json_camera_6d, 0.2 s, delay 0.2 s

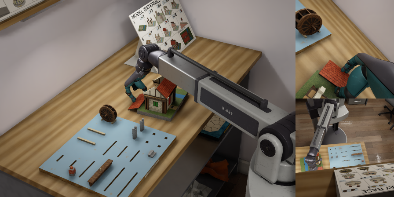R -41 0 1932, 28 86 43, -87 4 49, 45, tips 15 10 123, 23 67 123, 7 73 124, -8 28 67, -16 30 58. Base. Camera 1954, -2 -83 -56
{"arm": {"position": [-0.041, 0.000, 1.932], "rotation": [-0.403, 0.515, -0.757, -0.872, 0.037, 0.489], "gripper": 0.045, "thumb": [0.015, 0.010, 0.123], "index": [0.023, 0.067, 0.123], "middle": [0.007, 0.073, 0.124], "ring": [-0.008, 0.028, 0.067], "little": [-0.016, 0.030, 0.058]}, "base": [0.000, 0.000, 0.000]}

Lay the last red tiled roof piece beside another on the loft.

{"arm": {"position": [-0.050, -0.001, 1.937], "rotation": [-0.403, 0.521, -0.753, -0.867, 0.047, 0.496], "gripper": 0.030, "thumb": [0.015, 0.015, 0.122], "index": [0.023, 0.067, 0.123], "middle": [0.006, 0.064, 0.122], "ring": [-0.008, 0.029, 0.065], "little": [-0.016, 0.030, 0.059]}, "base": [0.000, 0.000, 0.000]}
